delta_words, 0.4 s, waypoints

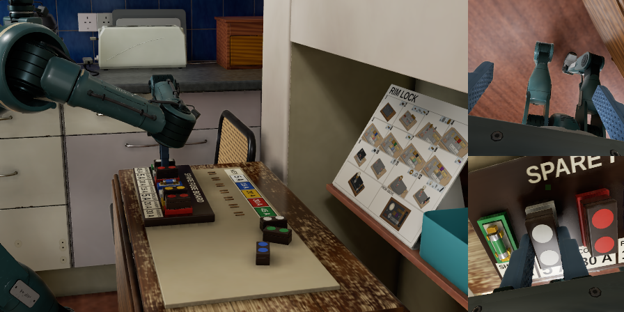R -186 477 1611, 0 100 0, 20 0 -98, 26. L -564 218 1680, 0 100 0, 80 0 -60, 110. Base. Camera 1294, 0 27 96, 100 -1 0

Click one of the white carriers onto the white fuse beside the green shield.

R down 16 close 26 L right 0 B500500500
